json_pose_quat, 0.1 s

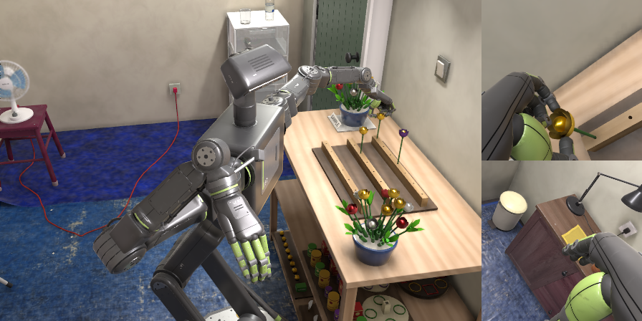R 199 -458 434, -1 -1 -100, 82 -57 0, 96, tips 15 -12 123, 21 106 124, 4 106 125, -13 107 122, -28 104 102. L 326 813 152, -1 0 -100, -86 -51 1, 20, tips 17 -22 107, 17 -70 107, 6 -44 74, -9 -40 66, -21 -39 60. Base. Camera 472 -1177 1149, -31 79 -53, 93 36 -2
{"right": {"position": [0.199, -0.458, 0.434], "rotation": [0.001, 0.885, 0.466, -0.004], "gripper": 0.096, "thumb": [0.015, -0.012, 0.123], "index": [0.021, 0.106, 0.124], "middle": [0.004, 0.106, 0.125], "ring": [-0.013, 0.107, 0.122], "little": [-0.028, 0.104, 0.102]}, "left": {"position": [0.326, 0.813, 0.152], "rotation": [0.003, 0.868, -0.497, -0.003], "gripper": 0.020, "thumb": [0.017, -0.022, 0.107], "index": [0.017, -0.070, 0.107], "middle": [0.006, -0.044, 0.074], "ring": [-0.009, -0.040, 0.066], "little": [-0.021, -0.039, 0.060]}, "base": [0.000, 0.000, 0.000]}

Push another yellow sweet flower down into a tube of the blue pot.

{"right": {"rotation": [0.000, 0.885, 0.466, -0.004]}, "left": {"position": [0.326, 0.813, 0.151], "gripper": 0.019, "index": [0.018, -0.068, 0.107], "middle": [0.006, -0.044, 0.075], "little": [-0.021, -0.039, 0.059]}}
